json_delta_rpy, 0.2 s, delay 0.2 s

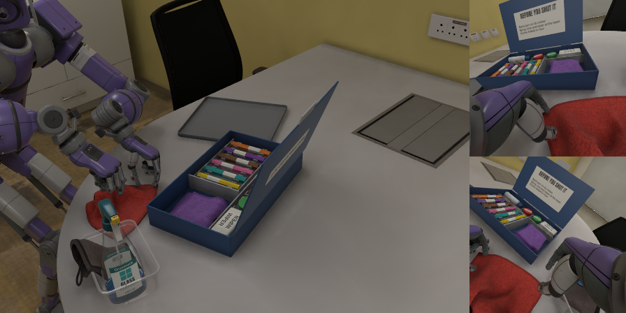R 516 -241 130, -4 7 -100, 100 1 -3, 17, tips 16 24 125, 15 70 126, 7 43 74, -10 41 66. L 509 -75 26, 7 -34 -94, -96 -27 3, 18, tips 15 -23 124, 16 -70 125, 6 -43 74, -10 -40 66. Base. Camera 1138 -1020 847, -29 78 -56, 95 32 -4

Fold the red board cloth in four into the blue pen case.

{"left": {"position": {"x": 0.3, "y": 0.2, "z": -2.3}}}
